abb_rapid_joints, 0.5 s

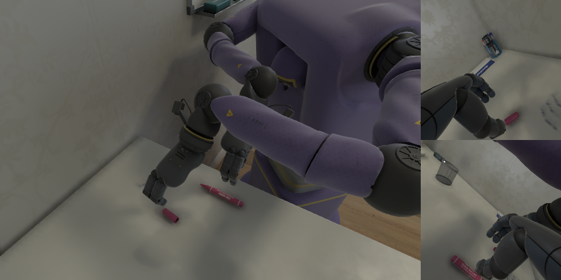R joints 87 -17 -87 80 35 -66 58, 457 260 863, 13 14 -98, 69 69 19, 45, tips 17 9 105, 26 70 106, 7 70 106. L joints 95 47 -88 105 48 -88 97, 606 270 863, 4 -7 -100, -80 -59 1, 45, tips 17 -10 105, 26 -71 107, 7 -71 107. Torso joints 224. Camera 631 593 1295, -23 -70 -68, -96 28 4
T_ROB_R: MoveAbsJ [86.9,-17.3,-86.7,80.3,35.2,-66.2,58.5], vmax, fine, tool0;
T_ROB_R: g_MoveTo 45.4;
T_ROB_R: Set_thumb [17.0,9.3,105.2];
T_ROB_R: Set_index [26.3,70.3,106.3];
T_ROB_R: Set_middle [7.2,70.3,106.3];
T_ROB_L: MoveAbsJ [95.4,47.4,-87.8,105.4,48.5,-87.9,97.1], vmax, fine, tool0;
T_ROB_L: g_MoveTo 45.5;
T_ROB_L: Set_thumb [16.9,-9.8,105.4];
T_ROB_L: Set_index [26.3,-70.9,106.6];
T_ROB_L: Set_middle [7.2,-70.9,106.6];
Set_torso [224.4];

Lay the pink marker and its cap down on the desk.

T_ROB_R: MoveAbsJ [87.1,-17.3,-86.8,80.2,35.5,-66.1,58.5], vmax, fine, tool0;
T_ROB_R: g_MoveTo 45.6;
T_ROB_R: Set_thumb [17.0,9.7,105.2];
T_ROB_R: Set_index [26.3,70.5,106.3];
T_ROB_R: Set_middle [7.2,70.5,106.3];
T_ROB_L: MoveAbsJ [95.4,47.4,-87.7,105.3,48.6,-88.0,97.0], vmax, fine, tool0;
T_ROB_L: Set_thumb [17.0,-9.4,105.2];
T_ROB_L: Set_index [26.3,-70.7,106.7];
T_ROB_L: Set_middle [7.2,-71.0,106.4];
Set_torso [225.7];
